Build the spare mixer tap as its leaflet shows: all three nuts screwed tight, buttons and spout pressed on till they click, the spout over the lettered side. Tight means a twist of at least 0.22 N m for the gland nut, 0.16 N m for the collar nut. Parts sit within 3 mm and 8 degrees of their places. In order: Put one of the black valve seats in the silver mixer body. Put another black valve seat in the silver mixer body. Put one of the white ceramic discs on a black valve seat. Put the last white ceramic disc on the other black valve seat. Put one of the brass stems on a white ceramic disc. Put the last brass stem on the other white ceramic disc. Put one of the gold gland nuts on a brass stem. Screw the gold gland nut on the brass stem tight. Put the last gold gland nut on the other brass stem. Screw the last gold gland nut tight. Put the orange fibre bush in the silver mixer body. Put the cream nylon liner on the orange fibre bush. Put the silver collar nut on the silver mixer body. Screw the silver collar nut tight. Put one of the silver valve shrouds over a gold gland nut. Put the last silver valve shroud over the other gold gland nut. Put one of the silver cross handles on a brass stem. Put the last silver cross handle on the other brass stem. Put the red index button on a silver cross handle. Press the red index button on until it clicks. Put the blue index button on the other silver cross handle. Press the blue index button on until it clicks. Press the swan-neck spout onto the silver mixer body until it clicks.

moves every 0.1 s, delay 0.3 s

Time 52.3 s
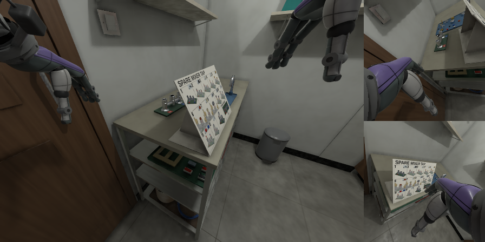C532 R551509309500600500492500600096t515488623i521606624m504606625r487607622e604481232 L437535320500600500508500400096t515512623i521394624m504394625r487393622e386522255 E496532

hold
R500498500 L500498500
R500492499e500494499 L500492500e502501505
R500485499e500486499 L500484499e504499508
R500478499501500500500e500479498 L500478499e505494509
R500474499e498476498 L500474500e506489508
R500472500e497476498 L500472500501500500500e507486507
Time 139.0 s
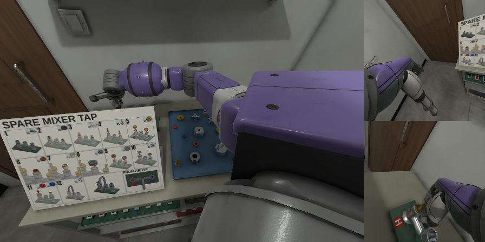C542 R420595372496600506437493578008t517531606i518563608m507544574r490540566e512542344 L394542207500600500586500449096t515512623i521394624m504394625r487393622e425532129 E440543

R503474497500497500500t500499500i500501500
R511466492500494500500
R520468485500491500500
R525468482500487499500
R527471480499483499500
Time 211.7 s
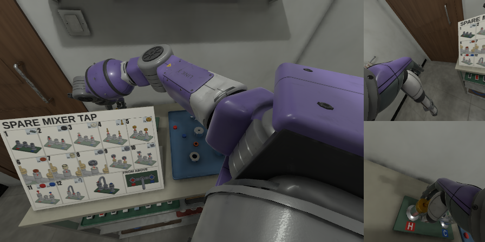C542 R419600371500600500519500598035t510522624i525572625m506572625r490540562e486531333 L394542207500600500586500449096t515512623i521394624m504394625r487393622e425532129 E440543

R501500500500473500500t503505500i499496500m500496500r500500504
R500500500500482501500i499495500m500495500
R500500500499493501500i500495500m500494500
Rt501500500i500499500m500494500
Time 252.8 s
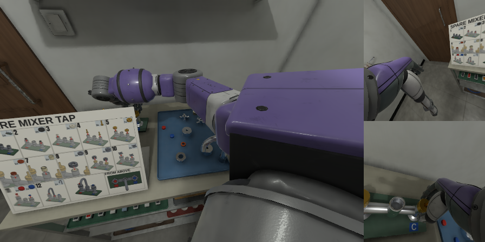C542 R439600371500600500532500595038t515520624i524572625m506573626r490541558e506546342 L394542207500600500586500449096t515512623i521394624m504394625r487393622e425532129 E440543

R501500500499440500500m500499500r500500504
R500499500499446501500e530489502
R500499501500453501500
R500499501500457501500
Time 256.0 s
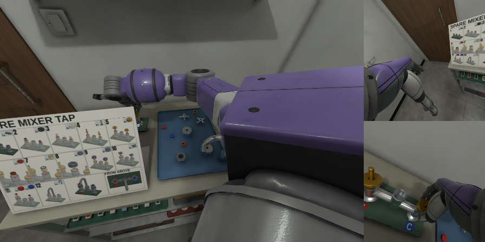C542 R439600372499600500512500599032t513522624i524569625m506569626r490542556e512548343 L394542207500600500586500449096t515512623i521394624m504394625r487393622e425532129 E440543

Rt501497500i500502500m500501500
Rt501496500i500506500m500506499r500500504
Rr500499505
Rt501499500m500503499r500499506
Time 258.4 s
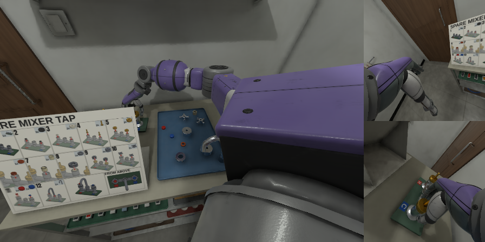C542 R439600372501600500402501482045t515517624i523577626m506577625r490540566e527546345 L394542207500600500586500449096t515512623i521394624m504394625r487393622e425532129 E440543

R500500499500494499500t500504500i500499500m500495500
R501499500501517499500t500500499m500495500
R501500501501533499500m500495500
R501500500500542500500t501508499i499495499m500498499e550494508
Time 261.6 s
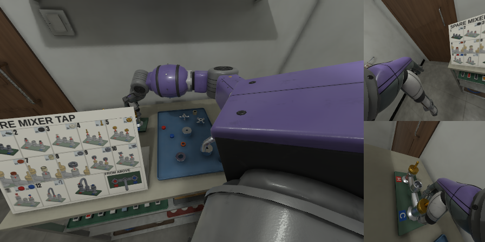C542 R439601371501600500415501552045t514516624i525577626m506577625r490541561e533545345 L394542207500600500586500449096t515512623i521394624m504394625r487393622e425532129 E440543

R499500500500498501500t500500499i500499500m500495500
R500500500501517500500m500495500
R501500500500530500500t500507499i499496499m500499499r500500499
R500500500500538500500t502516498i499491498m500495498r500500497
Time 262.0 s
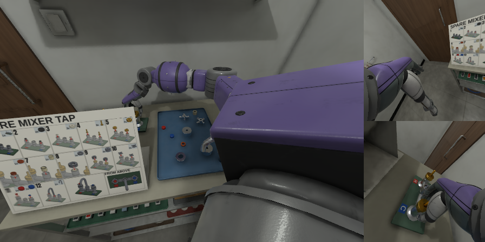C542 R439600371500600500400500504035t515520625i524570626m506571625r490540566e531546345 L394542207500600500586500449096t515512623i521394624m504394625r487393622e425532129 E440543

R500500500500541500500t502522495i499488497m500491496
R500500500500541500500m500489496r500500497
R499500500500538501500t503520495i498488497r500500497
R500500500501526501500r500500497
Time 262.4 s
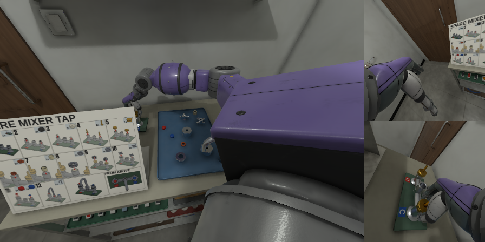C542 R439600371500600500408500540033t515521624i524569626m506571626r490540565e534545345 L394542207500600500586500449096t515512623i521394624m504394625r487393622e425532129 E440543

Rt504518496i498489498r500500497
Rt504516497i499491498m499490497r500501497
R500500500t504517496i499490497
Rt504521495i498488497m499489496r500501498
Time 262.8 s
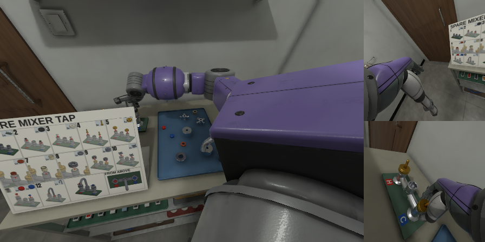C542 R439600371500600500438499579032t514522624i524568626m507570625r490540561e530547345 L394542207500600500586500449096t515512623i521394624m504394625r487393622e425532129 E440543

R500500500500502500500i498489497r500501498
R500500500500504500500
R500500500500512500500r500501499
R500500500500521500500
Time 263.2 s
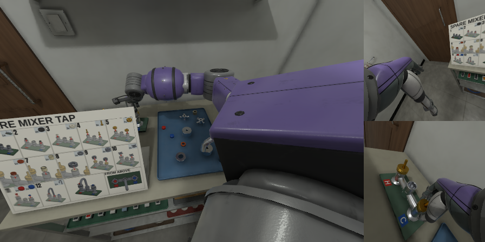C542 R439600371500600501440499580032t514522624i524568626m506570625r490542557e530547345 L394542207500600500586500449096t515512623i521394624m504394625r487393622e425532129 E440543

R500500500500530500500
R500500500500535500500
R500500499500534500500
R500500499500530499500t506520495
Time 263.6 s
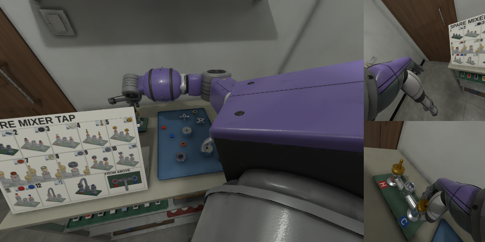C542 R439600371500600500453500588032t514522624i524568626m506570625r490543556e527548345 L394542207500600500586500449096t515512623i521394624m504394625r487393622e425532129 E440543

R500499499500520499500
hold
hold
R501500499500498500500t506517496i498491497
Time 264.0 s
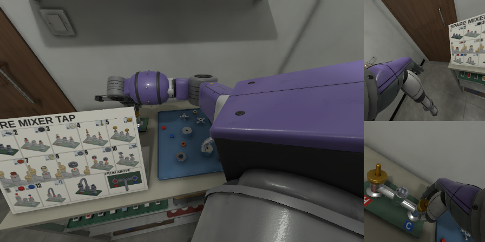C542 R439600371499600500498500600032t513523624i524568626m507571626r490543556e516552343 L394542207500600500586500449096t515512623i521394624m504394625r487393622e425532129 E441543

R501500499500494500500t502507499i499496499m500495499
R501499499500484500500t499500500i500501500m500501500
R501500499500473500500t499499500i500501500
R501500500500462500500t499498500i500501500m500502500
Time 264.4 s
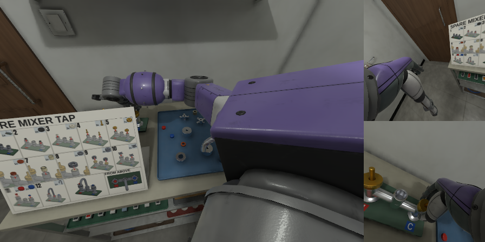C542 R439600371500600500504500600032t514523624i524568625m507571626r490543556e514552342 L394542207500600500586500449096t515512623i521394624m504394625r487393622e425532129 E440543

R501500500500456499500t499498500i500501500m500502500
R501500500500453500500t500496500i500504500m500504500e532488504
R500500500500453500500t501504500i499496500m500496500r500497510
R500499501500458501500t502506500i499494500m500494500
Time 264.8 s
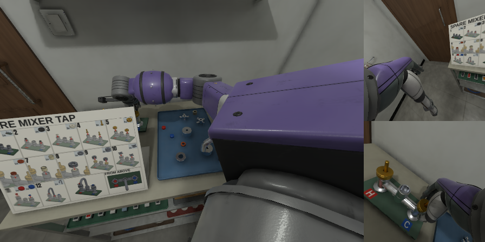C542 R439600371500600500463500593037t514520624i525571626m507573626r490543556e526550344 L394542207500600500586500449096t515512623i521394624m504394625r487393622e425532129 E440543

R500498501500465501500t501506500i499493500
Rt500502499i500497499m500498499
R500499500500498501500t500510498i499494498m500495498r500501499
R500499500499516501500t500517496i499491497m499492497r500500497
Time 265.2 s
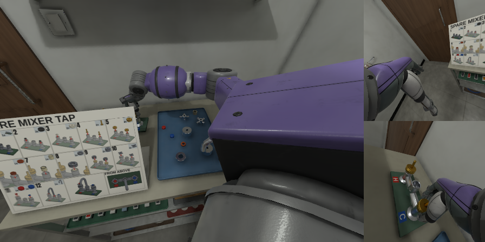C542 R439600371501600501420501560035t515521625i524570626m507572626r490540564e533547345 L394542207500600500586500449096t515512623i521394624m504394625r487393622e425532129 E440543

R500499500500529500500t500516497i499492498m499493498r500500497
R500499500500540500500r500500497
R500499500500546500500t504516496i498492498m500493497r500500497e476505499
R500499501501544500500t508517496i497491498m500491497r500500497
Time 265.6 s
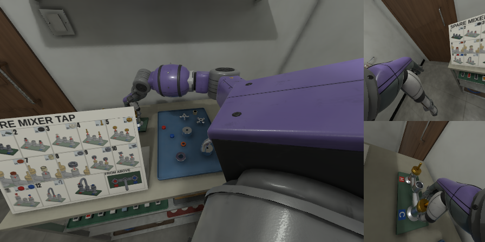C542 R439600371500600500416500554033t514522624i524568626m507571626r490540564e534547345 L394542207500600500586500449096t515512623i521394624m504394625r487393622e425532129 E441543

R499499500501537500500t510519496i497489498m500490497r500500497
R498499498500523500500t512520495i497488497r500501497
R498499498500509500500m500493498
Rt511521495r500501498
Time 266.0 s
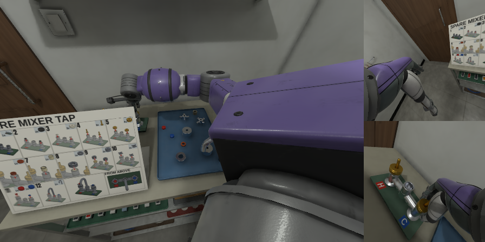C542 R439600372500600500460500591031t508523624i525569626m506569625r490540560e525549344 L394542207500600500586500449096t515512623i521394624m504394625r487393622e425532129 E441543

hold
Rt507515497i498491498m500493498r500501499
R499500499500499500500t502505499i499497499m500498499r500500501
R499500499500497500500t499500500i500501500m500501500
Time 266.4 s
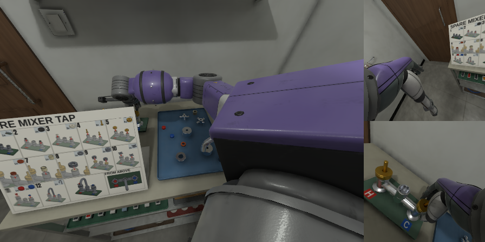C542 R439600371500600501479499598031t512523624i524569626m506570625r490541557e521550344 L394542207500600500586500449096t515512623i521394624m504394625r487393622e425532129 E441543

Rt500499500i500501500m500501500
R500500500500497500500t500498500i500502500m500501500
R500500500500488500500t500498500i500502500m500502500
R500500500500478500500t501494500i500506500m500505500r500499501
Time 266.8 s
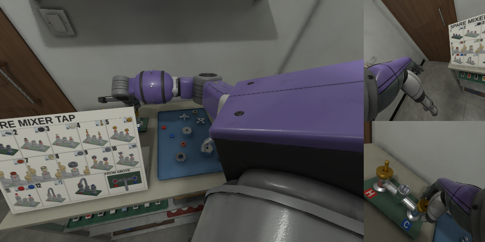C542 R439600371500600501477499597034t511522624i525570626m506571626r490541557e521550344 L394542207500600500586500449096t515512623i521394624m504394625r487393622e425532129 E440543

R501500500500472500500t502495500m500505499r500499504
R501500500500472500500t504504500i499493499m500496499r500499508
R501500501500482500500i499492499m500495500
Ri499493499
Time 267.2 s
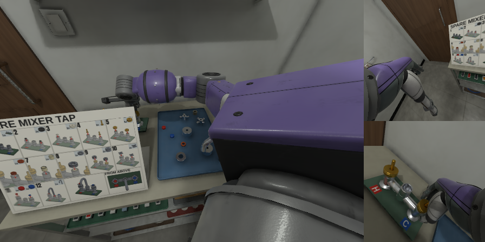C542 R439600371500600501461499592040t511519624i525574626m506575626r490541558e525550344 L394542207500600500586500449096t515512623i521394624m504394625r487393622e425532129 E441543

Rt501499500i500499500m500496500
Rm500495500
Rm500498500
Rt501514498i499493498m500494498r500500499
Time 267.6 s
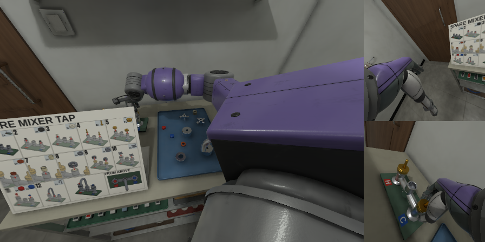C542 R439600371500600501438499579036t515520624i524570626m506572625r490540566e530549345 L394542207500600500586500449096t515512623i521394624m504394625r487393622e425532129 E440543

Rt502528493i498486496m500488495r500500497
R500500499499502500500i498486496m500488495
R500500499499513500500t502528492i498485496m500487495r500500497e492499500
R500500500500525500500m499486495r500500497
R500500500501531500500t503529490i498484495m499484494
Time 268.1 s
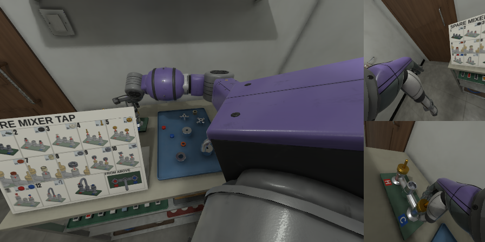C542 R439600371500600501439500579032t515522624i524569625m506569625r490540564e530549345 L394542207500600500586500449096t515512623i521394624m504394625r487393622e425532129 E440543

R501500500500530500500t504524494i498488497m499487496
Rt503508499i499497500m500495499r500500501
R503500501500504499500t503499500i500502500m500499499
Rt504498500i500503500m500500499
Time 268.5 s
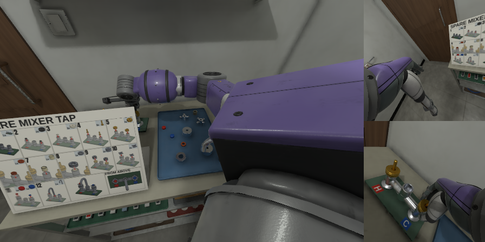C542 R438600371500600500468500595030t511523624i524567625m506571625r490540561e524550344 L394542207500600500586500449096t515512623i521394624m504394625r487393622e425532129 E440543

R502500501500498500500t503498500i500503500m500500499
R500500500500489500500t501498500i499502500m500501500
R500500500500478500500t500495500i499506500m500504500r500500501
R501500500500472500500t501496500m500504500r500500503
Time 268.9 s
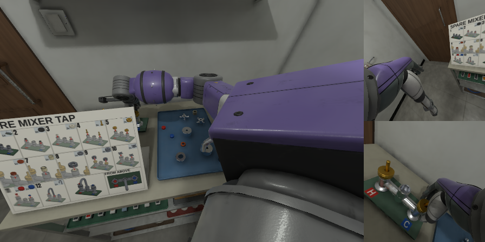C542 R439600371500600500475500597036t513521624i525570625m507573625r490540562e521551344 L394542207500600500586500449096t515512623i521394624m504394625r487393622e425532129 E440543

R501499500500473500500t501503500i500496500m500497500r500500504
R500500500500482500500t501506500i500495500
Ri500495500m500495500
R499500500500499501500t500499500i500499500m500495500
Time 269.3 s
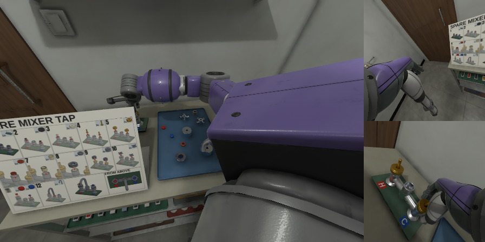C542 R439600371500600500447500585044t514517624i524576625m507576625r490540564e527549344 L394542207500600500586500449096t515512623i521394624m504394625r487393622e425532129 E440543

Rt501506499i499496499m500497499
R500500500t502521495i499490497m499491497r500500498
Rt503528493i498487497m499489496r500500497
Rr500500497
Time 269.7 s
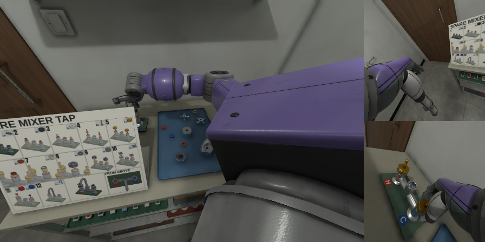C542 R439600371500600500438500579036t514520624i524571626m507571626r490540566e530549345 L394542207500600500586500449096t515512623i521394624m504394625r487393622e425532129 E441543

R500499500500502500500t503527492i498486497m500487496r500500497e498496501
R500500500500514500500t503528491i499485496r500500497
R500500500500526500500m500486495r500500497
R500500500500531500500t504530490i498485495m499485494r500500497
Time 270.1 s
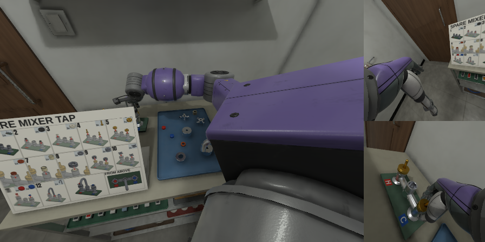C542 R439600371500600500439500579032t514523624i523570625m506570625r490540562e530548345 L394542207500600500586500449096t515512623i521394624m504394625r487393622e425532129 E440543

R501500501500528499500t505531489i497485495m499483493r500501497
R502500501500519499500t507534487i497484495m498480492
Rt509535487r500501498
Rt511535487m498479491r500501499
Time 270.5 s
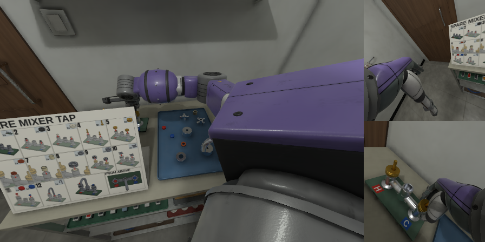C542 R439600371499600500467500595030t511524624i525567625m507572625r490540559e525550344 L394542207500600500586500449096t515512623i521394624m504394625r487393622e425532129 E441543

Rr500501499
Rt509527491i498488496m499484494
R503500501500499500500t503510498i499496499m500494499
R503500501500498500500t499500500i500501500m500501500r500499500
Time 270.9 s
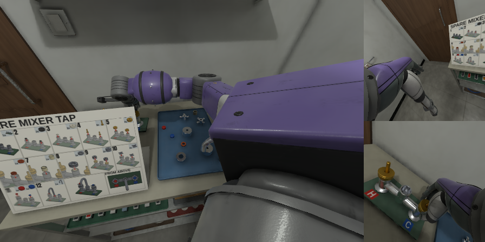C542 R438600371500600500478500598030t510524624i525567625m507572625r490542556e520551344 L394542207500600500586500449096t515512623i521394624m504394625r487393622e425532129 E440543

R503500501500498499500t499499500
R502500501500497499500t499499500i499501500m499502500
R502500501500488500500t499498500i499501500m500502500
R501500501500478500500t500494500i499505500m500505500r500500502
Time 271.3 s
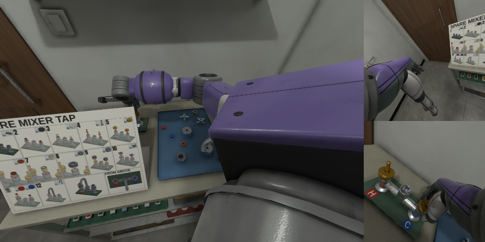C542 R438600371499600500476500597034t510522624i525568625m507574626r490542556e521551344 L394542207500600500586500449096t515512623i521394624m504394625r487393622e425532129 E441543

R501500500500472500500t503494500i499508500m500504500r500499505
R500500500500472500500t506504500i499498500m500495499r500499510e519492502
R500500500500482500500i500496500m500494499
Rt502506500m500494499r500500504
